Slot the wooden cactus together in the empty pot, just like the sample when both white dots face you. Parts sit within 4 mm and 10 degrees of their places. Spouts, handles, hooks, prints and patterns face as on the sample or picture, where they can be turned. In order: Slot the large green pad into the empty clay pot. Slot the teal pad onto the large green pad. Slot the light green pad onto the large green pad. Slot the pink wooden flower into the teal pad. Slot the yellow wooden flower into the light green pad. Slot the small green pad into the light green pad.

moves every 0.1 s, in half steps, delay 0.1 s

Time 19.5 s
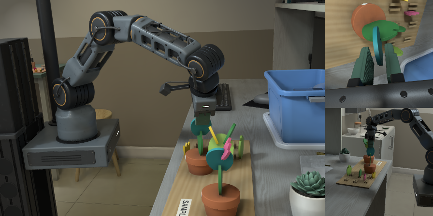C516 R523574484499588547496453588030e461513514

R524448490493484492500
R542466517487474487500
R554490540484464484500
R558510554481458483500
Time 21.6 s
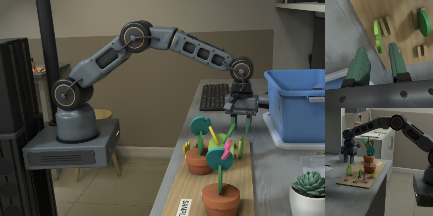C516 R558597515500600500408500538032e480521535

R500534500
R500546500
R500546500500500500488
R500542500
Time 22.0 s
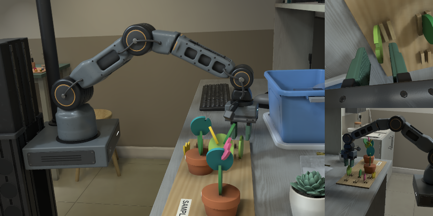C516 R558607515500600500408500538032e482524534

R500534500499500498468
R500520500
hold
hold
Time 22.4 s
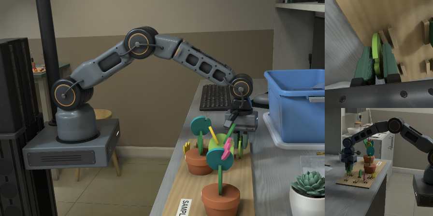C516 R558610515501600500408501538006e483526534

hold
hold
R500496500
R500478500
R497458499500502500500
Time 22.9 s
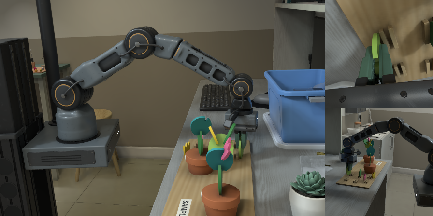C516 R558610515501600500408501538006e483525534

R492440498495514499500
R485432498488528500500
R477432497483538499500
R470438497482544497500
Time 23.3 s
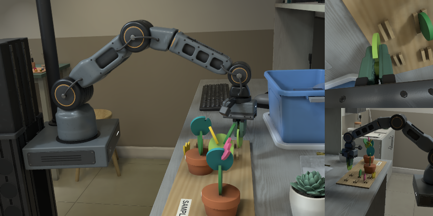C516 R555595515501600492416505554006e477517537

R465444495481544495500
R459446494481544492500
R455450494480544491500
R452452494482544490500
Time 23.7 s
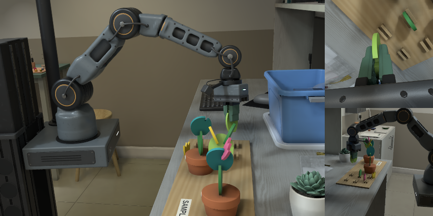C516 R546584514502598478438518577006e468507541

R450454495481544488500
R449458493481544488500
R445462491482544485500
R443466490481542483500
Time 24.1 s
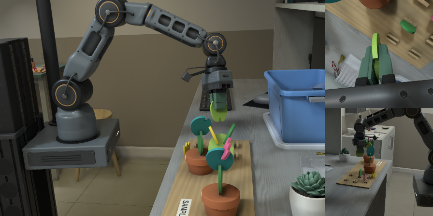C516 R537576512502594466464532587006e457499544

R441472486483540482500
R444482484485536483500
R458500481489526490500
R473512481494514494500
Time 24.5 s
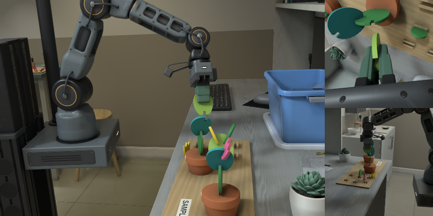C516 R524571509502589454495546589006e447494546

R488512488
R495504496
hold
hold
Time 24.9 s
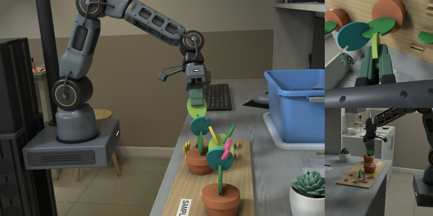C516 R522573507502588453497547588006e446494546

R501508495
R501516490
R501520490
R499518491
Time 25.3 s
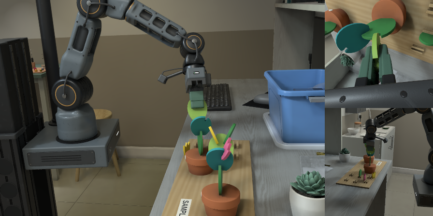C516 R522576506502588453497547588006e448494545

R499516491
R500514493
R501512495
R501510495
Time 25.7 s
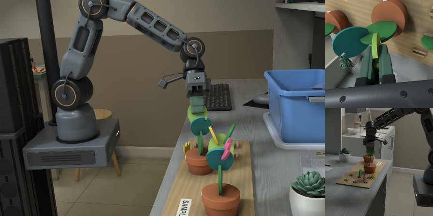C516 R522579504502588453497547588006e449495544

R501508495
hold
hold
hold
R501504497
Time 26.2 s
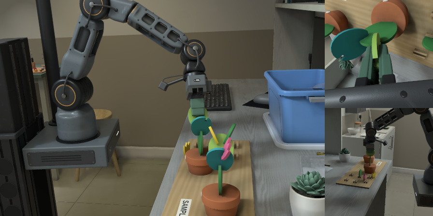C516 R523580504502588453497547588006e450495544

R500508496
R501510495
R500510496
R500510496
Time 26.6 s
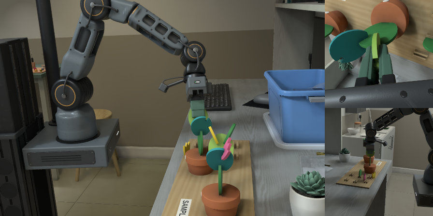C516 R523581503502588453497547588006e451496543

R500510496498500501500
hold
hold
hold
